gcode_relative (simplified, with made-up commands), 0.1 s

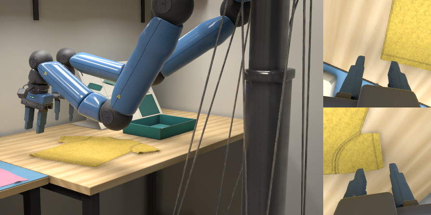R 651 49 90, 10 0 -100, 77 63 8, 40. L 587 254 93, 18 2 -98, -98 -6 -18, 41. Base. Camera -564 1299 414, 52 -84 -17, -85 -53 0

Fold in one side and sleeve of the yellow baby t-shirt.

T1 G91 G1 X1.6 Y1.4 Z-7.2 A-0.1 B1.1 C-0.5 S37.1
T2 G91 G1 X-0.3 Y1.2 Z-8.1 A-0.2 B1.5 C0.0 S37.7
